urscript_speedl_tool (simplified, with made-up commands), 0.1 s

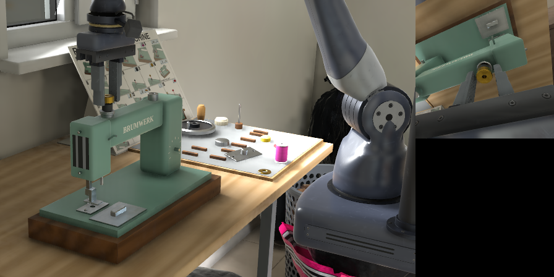R -175 298 1205, 0 100 0, -53 0 -85, 33. Base. Camera 558, 1 29 96, 100 -4 0

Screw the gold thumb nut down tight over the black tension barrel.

speedl(in_tool([-0.006, 0.003, 0.000, -0.01, 0.01, -1.45]), a=5)
rq_move(178)
set_base([0.000, 0.000, 0.00])
